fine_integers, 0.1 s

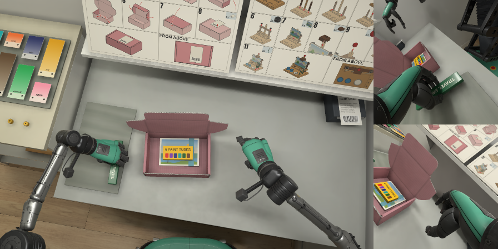R 519 -159 994, 25 10 -96, 89 36 27, 41, tips 15 8 124, 15 85 125, 6 44 74, -10 40 66, -21 39 60. L 498 278 853, -6 -3 -100, 12 99 -4, 25, tips 16 -26 124, 21 -66 125, 4 -66 125, -12 -65 122, -28 -62 109. Base. Camera 286 15 2018, 30 1 -95, 3 -100 0
51949,-15921,99387,16608,24630,3317,4140,1516,812,12443,1537,8543,12535,598,4361,7422,-959,4020,6621,-2093,3870,5973,49836,27760,85348,-1833,-30825,514,2452,1581,-2620,12412,2064,-6585,12523,357,-6558,12510,-1230,-6518,12178,-2781,-6187,10941,0,0,0

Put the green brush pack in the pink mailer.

51910,-15945,99401,16607,24626,3323,4087,1513,824,12444,1540,8563,12535,597,4359,7411,-964,4028,6560,-2068,3863,5978,49875,27157,91309,-1026,-30869,536,984,1581,-4334,11937,2024,-5569,12234,386,-6026,12322,-1288,-6390,12180,-2777,-6239,10943,11,-2,-1
